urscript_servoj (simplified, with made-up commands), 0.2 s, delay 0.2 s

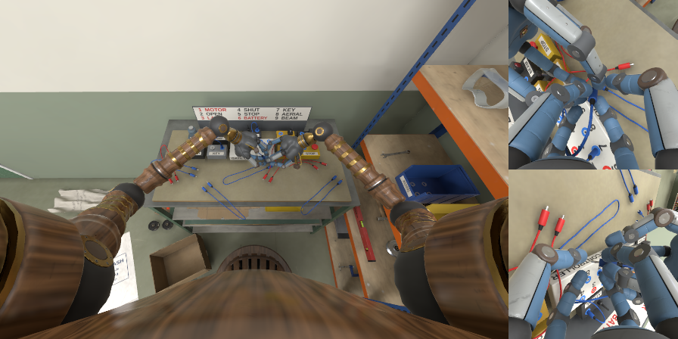R joints 64 44 -93 101 81 -70 -15, 610 -81 149, 0 71 -71, 71 50 50, 33, tips 0 -26 179, 29 1 180, 0 27 179, -26 0 179. L joints 47 42 -88 101 70 -69 46, 612 -44 162, 0 -65 -76, -100 0 0, 58, tips 0 39 179, 15 0 181, 0 -39 179, -13 0 180. Torso joints 572. Base. Head 0 60. Camera 104 0 919, 50 0 -87, 0 -100 0
right: servoj([1.1191, 0.7594, -1.6295, 1.7542, 1.4197, -1.2142, -0.2586])
right: rq_move(212)
right: set_thumb([0.000, -0.026, 0.179])
right: set_index([0.029, 0.001, 0.180])
right: set_middle([0.000, 0.027, 0.179])
right: set_ring([-0.026, 0.000, 0.179])
left: servoj([0.8148, 0.7383, -1.5313, 1.7683, 1.2180, -1.2115, 0.8104])
left: rq_move(179)
left: set_thumb([0.000, 0.039, 0.179])
left: set_index([0.015, 0.000, 0.181])
left: set_middle([0.000, -0.039, 0.179])
left: set_ring([-0.013, 0.000, 0.180])
set_torso([0.572])
set_base([0.000, 0.000, 0.0000])
set_head([-0.0006, 1.0472])

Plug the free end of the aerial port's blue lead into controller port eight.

right: servoj([1.0916, 0.8067, -1.5545, 1.7176, 1.4835, -1.2593, -0.2826])
right: rq_move(211)
right: set_index([0.027, 0.000, 0.179])
right: set_middle([0.000, 0.026, 0.179])
left: rq_move(180)
left: set_thumb([0.000, 0.038, 0.179])
left: set_index([0.005, 0.000, 0.174])
left: set_ring([-0.010, 0.000, 0.176])
set_base([0.000, 0.000, -0.0003])
set_head([0.0014, 1.0476])
